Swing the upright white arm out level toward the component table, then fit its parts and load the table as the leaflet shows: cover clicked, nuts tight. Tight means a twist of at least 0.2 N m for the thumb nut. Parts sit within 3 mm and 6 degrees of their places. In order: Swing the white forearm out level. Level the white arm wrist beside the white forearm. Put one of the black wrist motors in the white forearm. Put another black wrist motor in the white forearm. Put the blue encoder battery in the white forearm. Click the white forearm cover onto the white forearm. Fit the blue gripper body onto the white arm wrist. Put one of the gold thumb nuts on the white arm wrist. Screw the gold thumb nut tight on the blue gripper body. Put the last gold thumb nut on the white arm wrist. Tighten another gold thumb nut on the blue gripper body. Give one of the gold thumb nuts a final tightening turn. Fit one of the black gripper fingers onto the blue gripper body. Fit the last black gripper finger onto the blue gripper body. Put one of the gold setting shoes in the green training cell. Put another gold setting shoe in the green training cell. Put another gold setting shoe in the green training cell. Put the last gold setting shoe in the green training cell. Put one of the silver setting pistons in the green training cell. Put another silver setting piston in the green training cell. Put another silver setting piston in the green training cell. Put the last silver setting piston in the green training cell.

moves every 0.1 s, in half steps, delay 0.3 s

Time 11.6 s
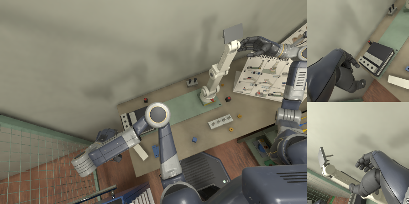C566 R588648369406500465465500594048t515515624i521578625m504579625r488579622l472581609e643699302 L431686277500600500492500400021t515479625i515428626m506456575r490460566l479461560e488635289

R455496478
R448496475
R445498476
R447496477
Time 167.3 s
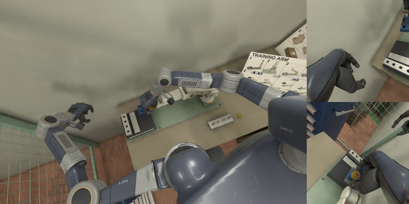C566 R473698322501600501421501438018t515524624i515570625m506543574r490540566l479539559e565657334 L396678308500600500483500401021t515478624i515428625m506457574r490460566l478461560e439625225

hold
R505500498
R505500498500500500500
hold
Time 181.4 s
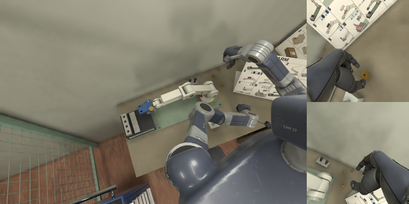C566 R578678374500600501482499598019t514523624i515571626m507543574r491540566l478539559e640676329 L617758327500600500458500409021t515479624i515427626m506457574r490460566l478461560e535672300

L499516497
L499508497
hold
hold
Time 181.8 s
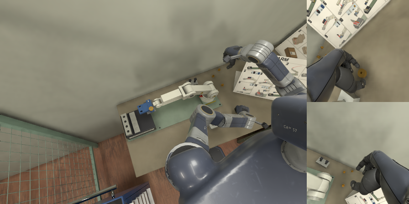C566 R578678374500600501482499598019t514523624i515571626m507543574r491540566l478539559e640676329 L617764327500600500457500409021t515479624i515427626m506457574r490460566l478461560e536674298

Lt500496500i500506499
Lt500495500i500507499
Li500506500
Lt500496500i500504500
Lt500497500i500504500
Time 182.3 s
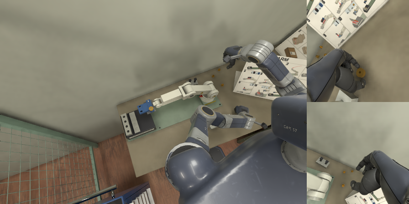C566 R578678374500600501482499598019t514523624i515571626m507543574r491540566l478539559e640676329 L617764327500600500458500409020t515478624i515429626m506457574r490460566l478461560e537674298

Lt500496500i500505500
Lt500498499i500504499
Lt500493498i501508497m500500498r500499498l500500498
Lt501488497i502512496m500500497r500500497l501500497
Lt501487497m500500497r500500497
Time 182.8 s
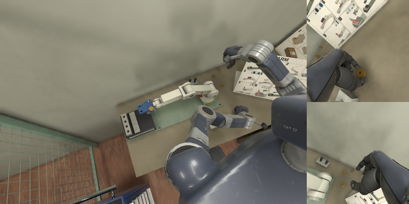C566 R578678374500600501482499598019t514523624i515571626m507543574r491540566l478539559e640676329 L617764327500600500458500409011t515473625i515435626m507457574r490460566l478461560e537674298

Lm500500497r500500497l501499497
Lt501490498i501509498m500500497r500500497
Lt501495499i501505499m500500497r500500497l500500498
Lm500500497r500500497l500500498
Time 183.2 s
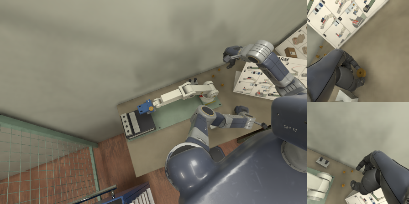C566 R578678374500600501482499598019t514523624i515571626m507543574r491540566l478539559e640676329 L617764327500600500458500409010t515472624i516437625m507457571r490460563l479461557e537674298

Lm500500497r500499498
L499496497m500499498l500499499
L497488497
L492476499r500499499
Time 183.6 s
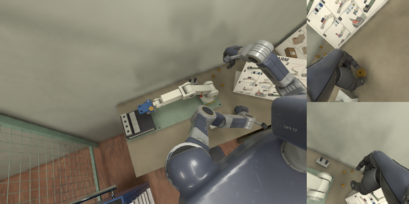C566 R578678374500600501482499598019t514523624i515571626m507543574r491540566l478539559e640676329 L617764327500600500458500409011t515472624i516436625m507457567r490460559l479460554e537674298

L478454501e466484528
L464434502500498500500e445478539
L450420504t500493498i500506498e430476539
L441414505498498499500t501492498i501508498m500500499r499499499l500499499e421474535
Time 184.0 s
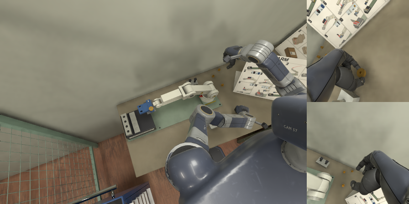C566 R578678374500600501482499598019t514523624i515571626m507543574r491540566l478539559e640676329 L615761327500600500458500409011t515472624i516436625m507456565r490459558l479459553e532672301

L438410506t501490498i501509498m500500498e421470531
L439410504500498500500t501489497i501511497r500499498l500499499e425468526
L437410503t501488497i501512496l500500499e429464521
L437412503t502487496i502513495m500499499e429462517
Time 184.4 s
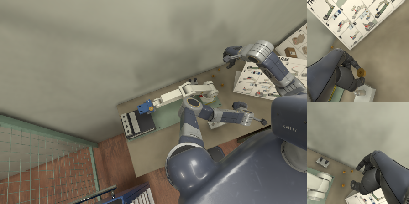C566 R578678374500600501482499598019t514523624i515571626m507543574r491540566l478539559e640676329 L606746328501600500459500409011t515472624i516436625m507456565r490458558l478459553e520668307

L431418502497498501500i502513496e427462512
L425426502e421462505
L416436498t501487496e413466494
L408444494e408464486
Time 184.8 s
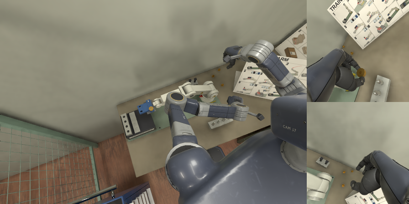C566 R578678374500600501482499598019t514523624i515571626m507543574r491540566l478539559e640676329 L591724329502600500460501408010t515471624i515437625m507455563r490457556l478458551e500659312

L404448495500498500500e404464475
L404450495e403462466
L404452495e405456458
L404452495499500502500
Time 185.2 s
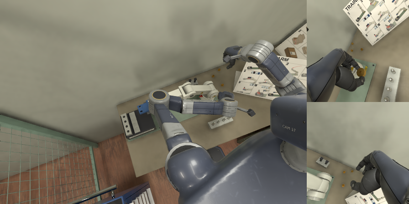C566 R578678374500600501482499598019t514523624i515571626m507543574r491540566l478539559e640676329 L575712329501600499460500408010t516471624i515437625m507455563r490457556l478458551e485654310

L404452495
L404452495e412446426
L403454497t500490498i502511497e417442415
L402456498t500489497i502513496e425444403
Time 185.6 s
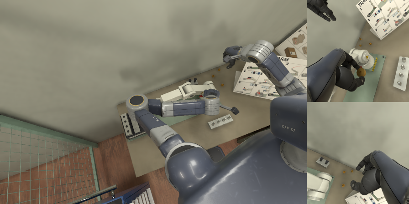C566 R578678374500600501482499598019t514523624i515571626m507543574r491540566l478539559e640676329 L552700328501600500461500408010t516471624i515437625m507455563r490457556l478458551e459643297

L402458498499502502500t500493499i501509498e438442398
Re499498502 L402458500t501495499i501505499e447440391
L402464500500502500500m500501501r500500501e463446390
L402474505m500501502l501500501e474462395
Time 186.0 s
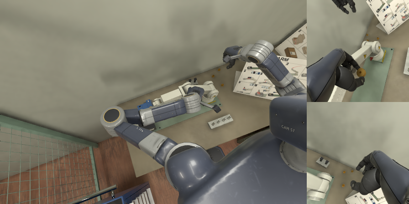C566 R578678374500600501482499598019t514523624i515571626m507543574r491540566l478539559e640676329 L530691328501600500461500408010t515471624i515437625m507455563r490457556l478458551e443630276

L400490508500502500500e486478408
L398504512e490490419
L396512513i500506498
L397514516501502503500t501492498i501508498
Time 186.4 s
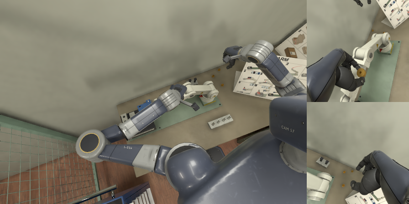C566 R577677374500600501482499598019t514523624i515571626m507543574r491540566l478539559e640676329 L509684329501600500460500408011t515472624i516436625m507456564r490457557l478458552e437621253

L397516516t500491497i501509497m500499499l500500499
L400518513t501489497i502511497r499500499
L417522509500502500500t501488497i502512496e502532481
L438526507t501487497i502513496m500500499e501528492
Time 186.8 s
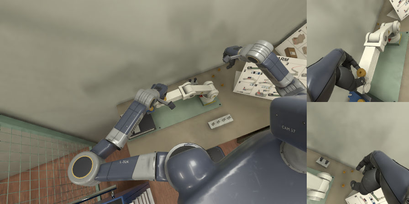C566 R577677374500600501482499598019t514523624i515571626m507543574r491540566l478539559e640676329 L489686332501600500459500409011t515472624i515436625m507456565r490457557l479458552e436623243

L465524504e501518503
L487518501t501489497i501511497
L498510499501502503500t501494499i501506499
Lt501495499i501505499m500500501
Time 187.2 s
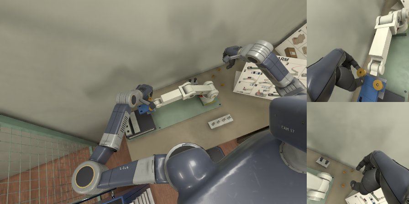C566 R577677374500600501482499598019t514523624i515571626m507543574r491540566l478539559e640676329 L470691334501600500458500409010t515471624i516437625m507455563r489457556l478458551e437630237

Lr500500501l500500501
Lm500501502
hold
hold
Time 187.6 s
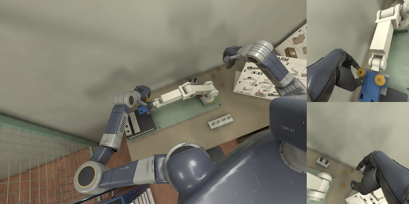C566 R577677374500600501482499598019t514523624i515571626m507543574r491540566l478539559e640676329 L468694335500600500458500409011t515472624i515436625m507455563r489457556l478458551e437632237

L503498499
L505498498
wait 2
L501498498
hold
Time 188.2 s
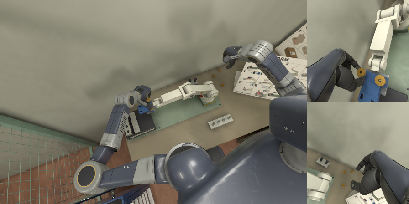C566 R577677374500600501482499598019t514523624i515571626m507543574r491540566l478539559e640676329 L468694335500600500458500409011t515472624i515436625m507456565r490457557l478458552e437631237

L498498499499500497500
L497500501497500492500
L497502503496500489500
L495502502498500490500
L497504501499500493500
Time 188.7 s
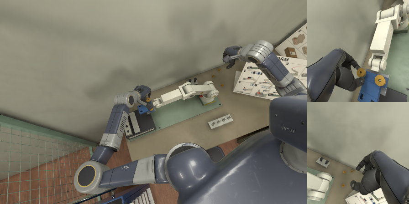C566 R577677374500600501482499598019t514523624i515571626m507543574r491540566l478539559e640676329 L468694335502600499458500409011t515472624i515436625m507456565r490457557l478458552e437632238

L498506499
L501506498
L501508498
L501508498
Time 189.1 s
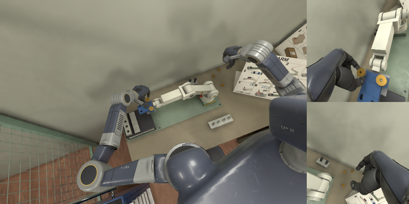C566 R577677374500600501482499598019t514523624i515571626m507543574r491540566l478539559e640676329 L467695336508600498458501409011t515472624i515436625m507456565r490457557l478458552e437635238

L501506498503500499500
L501504498
Lt501493499i501507498
hold
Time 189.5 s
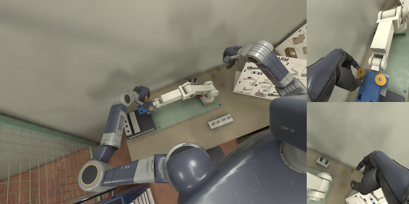C566 R577677374500600501482499598019t514523624i515571626m507543574r491540566l478539559e640676329 L467697336508600498458501409011t515472624i515436625m507456565r490457557l478458552e437636238

hold
Lt500497499i500503499
Lt500500499i500500501
Lt500502500i500499500
Lt500503500i500497500
Lt500504500i500496499
Lt500504500i500494500m500500502r500500502l500500501
Lm500501505r500502504l501502503
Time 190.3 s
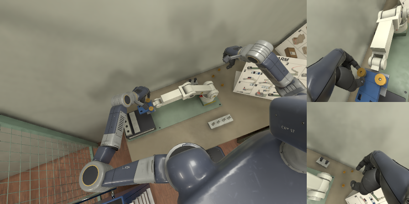C566 R577677374500600501482499598019t514523624i515571626m507543574r491540566l478539559e640676329 L467698336508600499458502409013t516473624i515435626m507456565r490457557l478458552e437637238

Lm499500506r500500504l500501502
L506498496500500504500m499500506r500501506l501502503
L511498494502500514500l501501503
L511498494504500515500r500501503l501501503e497472503
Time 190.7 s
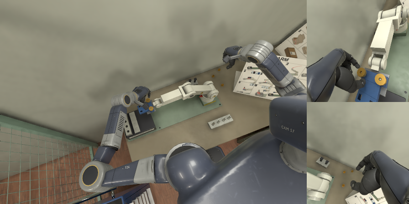C566 R577677374500600501482499598019t514523624i515571626m507543574r491540566l478539559e640676329 L467698336508600499458502409019t515477624i515429626m507457570r490459561l478460555e437638238

Lm500500502
Ll500500502
L501500498499500502500r500500501
hold
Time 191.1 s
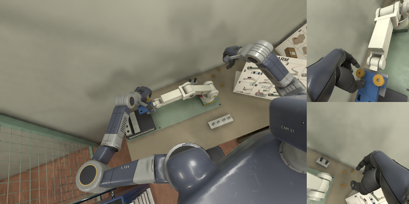C566 R577677374500600501482499598019t514523624i515571626m507543574r491540566l478539559e640676329 L468697335501600500458501409020t515477624i515428626m506457573r490459565l479461558e437633238

L503498497500500500500
hold
Lt500496500i500506500
L501498498
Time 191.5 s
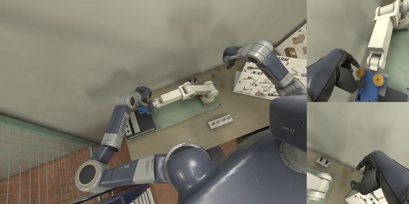C566 R577677374500600501482499598019t514523624i515571626m507543574r491540566l478539559e640676329 L468698335500600500458500409020t515477624i515428626m506457574r490459566l478461559e437633238

Lt500496500i500506499
Lt500496500i500506500
Li499501500
Lt500498499i500503499
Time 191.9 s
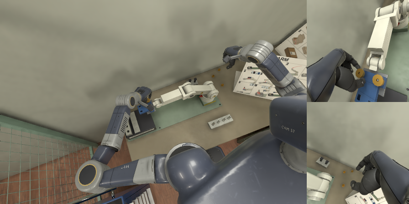C566 R577677374500600501482499598019t514523624i515571626m507543574r491540566l478539559e640676329 L468697335500600500458500409014t515474624i516433626m506457574r490459566l478461559e437633238

Lt500491498i501510497m500500498r500500498l501500499
Lt501484495i503517494m500500497r500500497l501500497
L501500498500518500500t501481494i503519493m500500497e503532503
L501500498500552500500t502481494i503519493m500500497r500500497l501499497
L501500498500578500500m500500497r500500497
L501500498500590500500m500500497l501499498
L501500498500596500500m500500497r500500497l500500498
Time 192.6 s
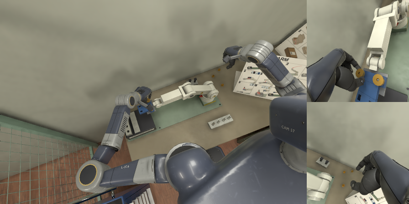C566 R578678374500600501482499598019t514523624i515571626m507543574r491540566l478539559e640676329 L468698335500600500448500414010t515471624i516436625m506456571r490459563l479461557e437639239

L501498498500598500500e509498594
L501498498500598500500t500482495m500500497r500499497l500500498
L501500498501598503500e518472602
L501498498501584503500t500488497i502513496r500500499
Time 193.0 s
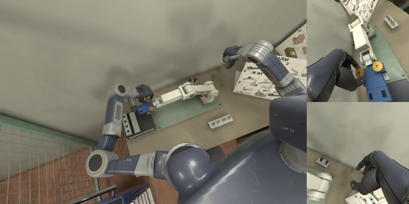C566 R577677374500600501482499598019t514523624i515571626m507543574r491540566l478539559e640676329 L468698335501600500406500466009t517471624i516436625m506456568r490459560l479460554e439643256

L501498498499544502500t500497499i500503499m500500501r500501501l500500501
L499498497500506500500t500501500i500499500m500500502
L499498497500484500500t499502500i500498500e496496489
L502500496500464500500t499503500i500498500
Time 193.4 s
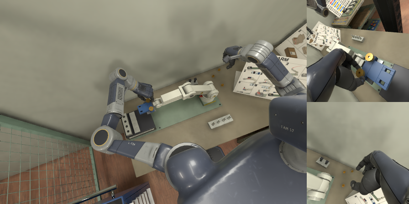C566 R577678374500600501482499598019t514523624i515571626m507543574r491540566l478539559e640676329 L468698335500600500404500529010t517471624i516436625m506456565r490459558l479460552e442639271

L500500496499430502500t500502500
L501500498499404502500i500499500e480512406
L501498498500392500500t500501500i500499500m500500502r500500502l500500502e484502399
L501498498503392499500
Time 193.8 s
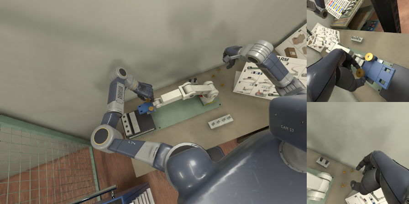C566 R577677374500600501482499598019t514523624i515571626m507543574r491540566l478539559e640676329 L468698335500600500401500517014t516473624i515433625m506456567r490460559l478460553e441639268

L502498496503402499500t499501500i500499500m500500502r500499503e494482419
L503498499502412501500t499501500m500500502r500500503l500500502e494450445
L503498499502422501500i500499500m500500502r500500504e495436467
L503498499501430498500t499501500m500500502r500500502l500500502
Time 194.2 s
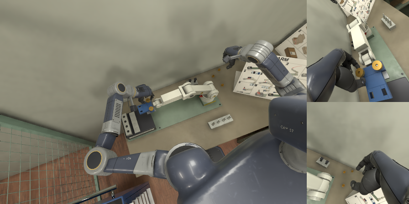C566 R577677374500600501482499598019t514523624i515571626m507543574r491540566l478539559e640676329 L468698335500600500422500437016t517475624i515431625m506456569r490460561l478460555e437639243

L503500497501436498500m500500502r500500502
L503498497500440500500m500500502l501500502e497488501
L503498497500438500500m500500502
L501498498500434500500m500500502
